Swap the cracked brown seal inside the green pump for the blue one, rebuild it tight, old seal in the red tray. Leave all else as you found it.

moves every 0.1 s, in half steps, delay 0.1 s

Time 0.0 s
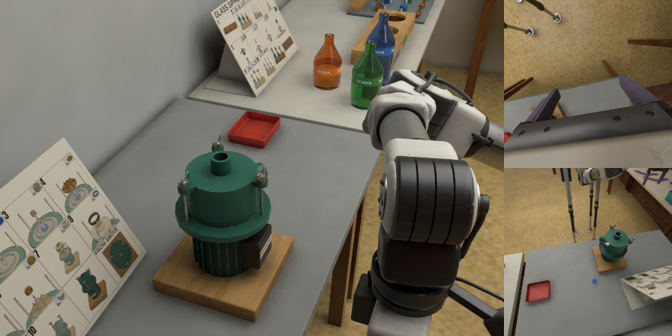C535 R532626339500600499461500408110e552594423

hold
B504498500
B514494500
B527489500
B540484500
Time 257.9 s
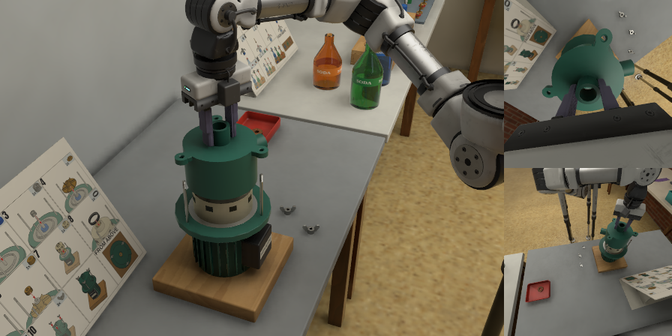C535 R483632463500600501579499561038e553591518

R502528499
R503518500
R502512499
R500510500
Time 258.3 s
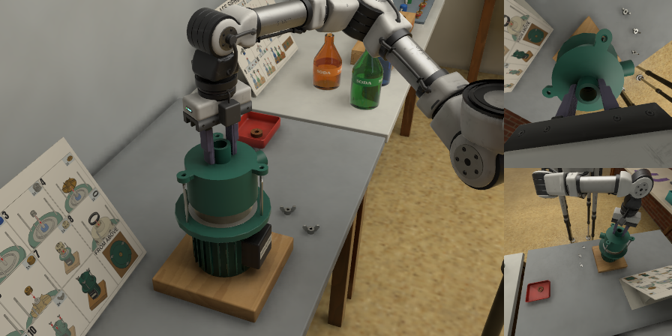C535 R483640463501600501580499561038e552594519

R502508499
R503502500
hold
R500494500
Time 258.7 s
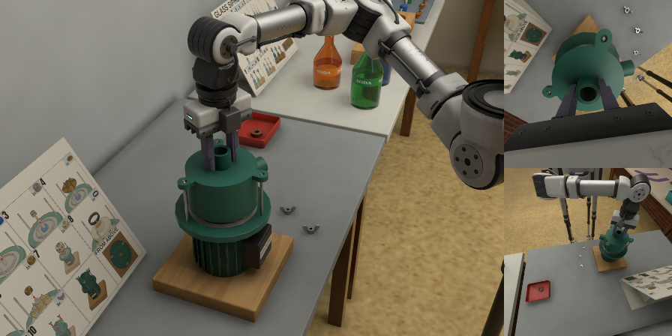C535 R483643463501600501580499561038e552595520

hold
hold
R502500499
R502508499
R503510500
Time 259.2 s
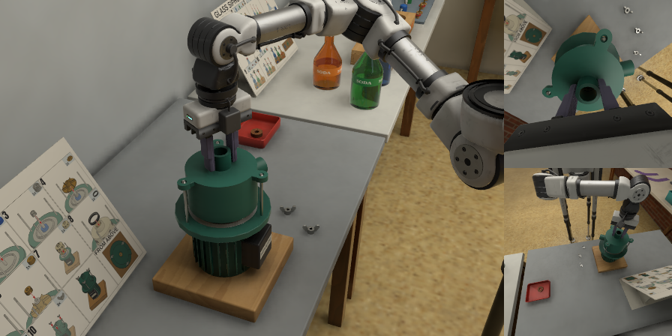C535 R483643463501600501580499561038e552595520

R501508502
R500502500
hold
hold
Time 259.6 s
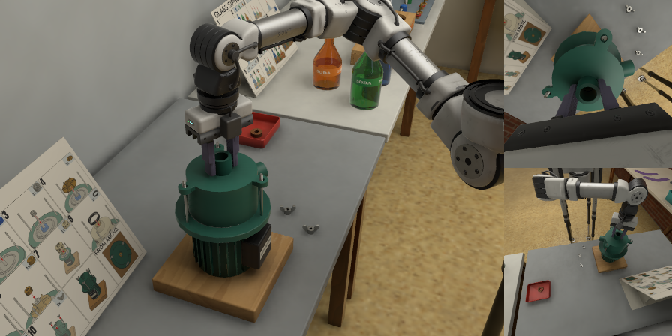C535 R483646463500600500580500560038e552596520

R503498500
R503500500502500499524
hold
hold
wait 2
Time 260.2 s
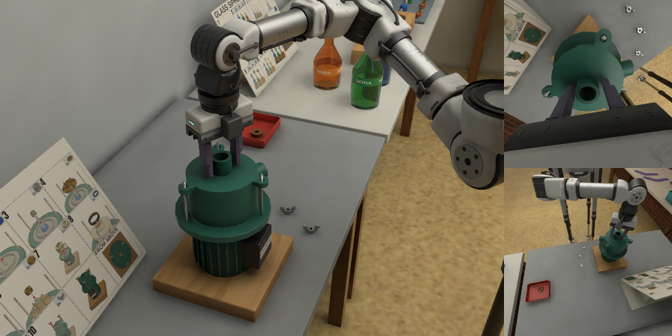C535 R484646463500600501580500561058e552596520

hold
hold
hold
R500482500
R501464504e502494499
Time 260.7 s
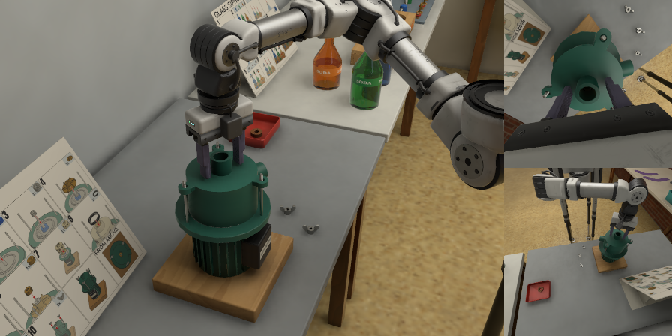C535 R484646463500600501580499561062e552596520

R507454522500494500500e514492505
R512456546500488500484e529494516
R518470574500482500500
R524490592499476498500
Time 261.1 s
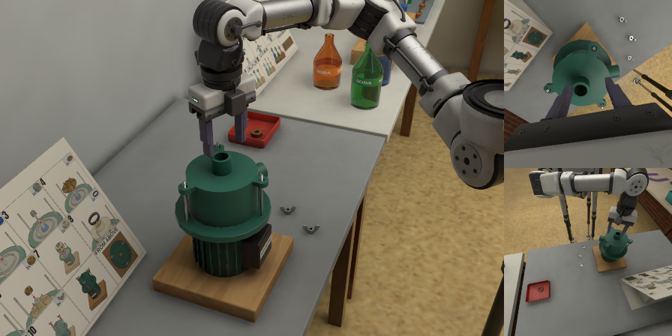C535 R486636469500600501576499565062e555595521

R527502602499474498500
R527504602500474500500
R527506602502474499500
R529508601502472499500
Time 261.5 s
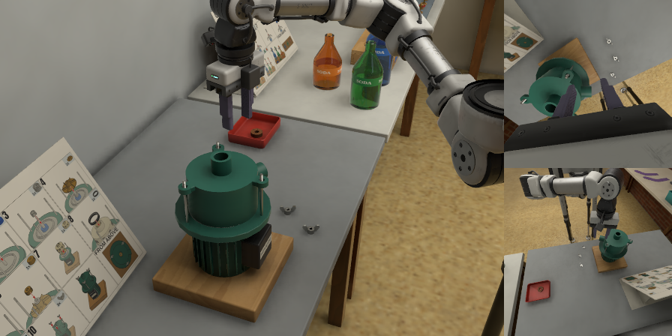C535 R491636491500600500562500579046e568599530

R526522598500470500500
R525540589500468500500e554522522
R520564573502468499500e549522518
R517582555502468499500
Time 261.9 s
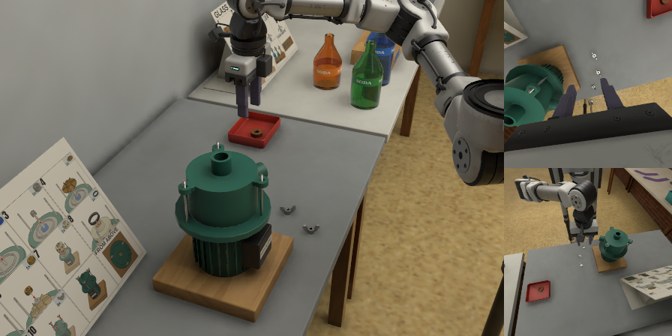C535 R497643511500600501543500590046e579605536

R510596533500472500500
R504602515501474502500
R501604504501476502500
R500604500500478500500
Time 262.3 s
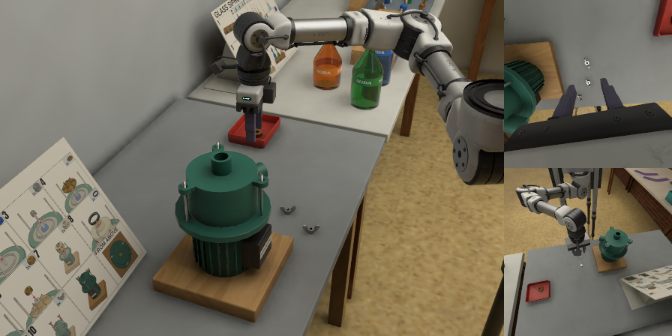C535 R498663517500600501523499597046e585615539

R500604497500478500500
R500604497500478500500
R500598497500482500500
R499588498500486500500
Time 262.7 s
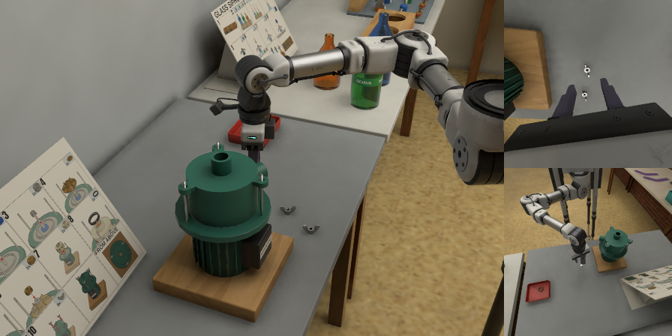C535 R498686517500600501507499600046e585626541

R500566500500492500500
R500544500e503532500
R500522500e503520500
hold
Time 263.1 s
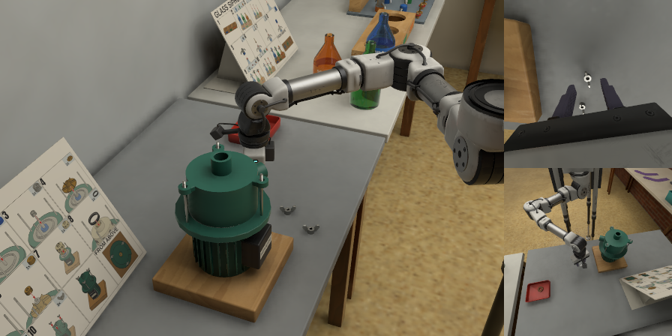C535 R498699517500600501502499600046e585634541

hold
hold
R500510500
R500522500
R499534498
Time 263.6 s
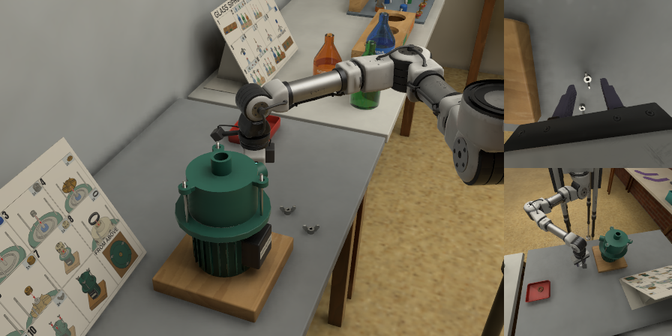C535 R498700517500600501502499600046e585635541

R499538498
R500534500
R500526500
hold
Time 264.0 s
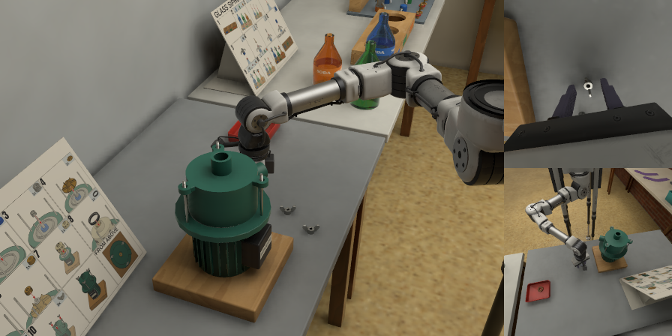C535 R498707517500600501502499600046e585639541

R500504500
R500500500
R500500500500498500460
R500500500500498500460
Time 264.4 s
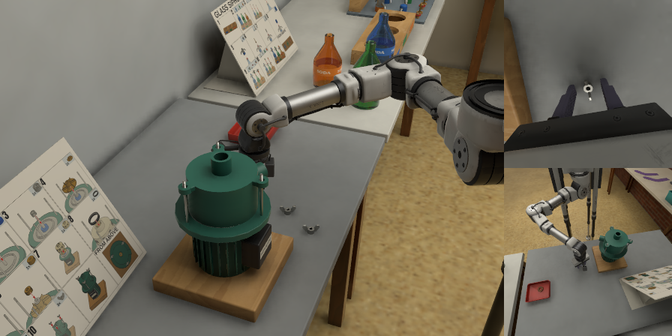C535 R498709517500600501502499600046e585640541

R500500500500500500460
hold
R500500500500500500461
hold
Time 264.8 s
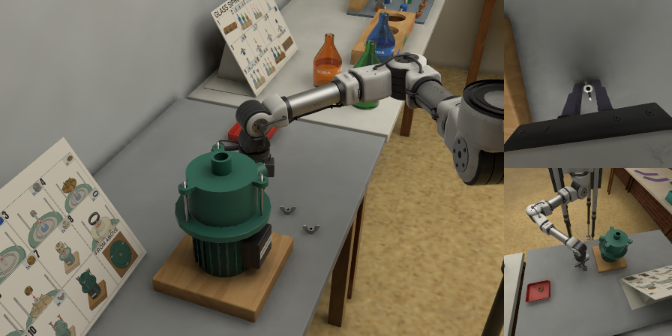C535 R498709517500600501502499600017e585640541

hold
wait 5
R500482500
R500460500500496500500
R500434500500474500500
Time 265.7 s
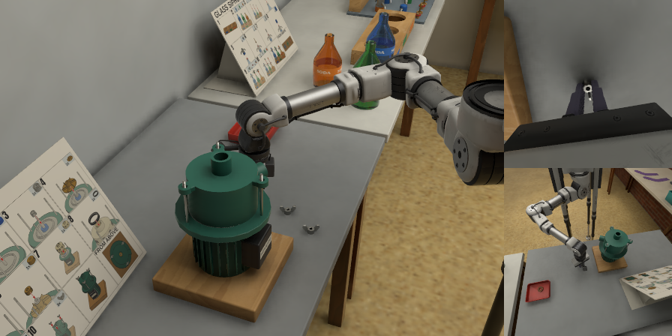C535 R498708517500600501502499600015e585639541

R501414502500450500500
R500400503500434500500
R498394501500426500500e502454499
R500392500499424498500e498458497
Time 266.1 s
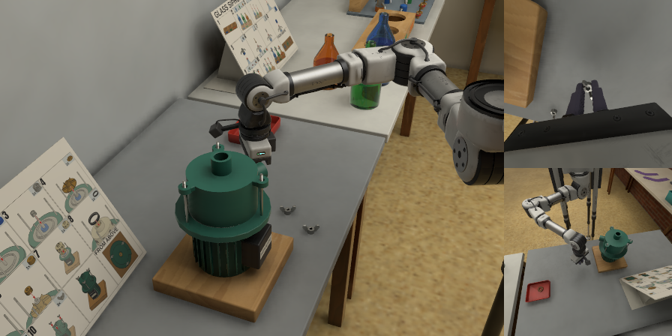C535 R498690517499600501470499596014e586629541

R501392502499424498500
R501392502499424498500
R498392501500422500500
R498394497500422500500e490438487
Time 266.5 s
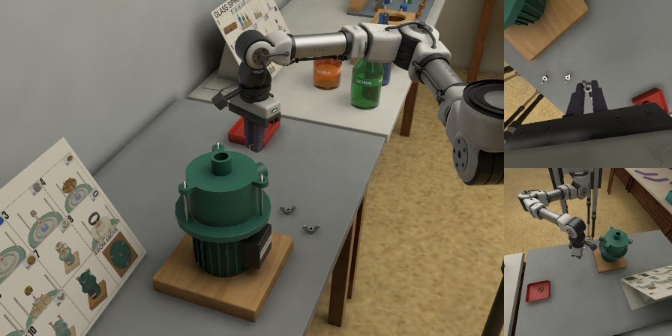C535 R498667517499600500424499565014e586620540

R494398489502420499500e488434484
R488406474502418499500e472452483
R479418458499416498500e464454479
R470438440499418498500e455452474
